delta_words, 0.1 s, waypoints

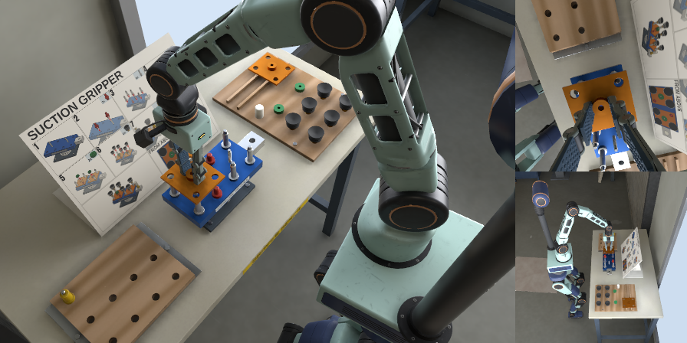R -137 814 572, 0 100 0, -78 0 63, 27. Base. Camera 1794, 0 82 57, 100 0 0

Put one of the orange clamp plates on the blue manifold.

R down 10 tipaway 0 close 27 B500500500
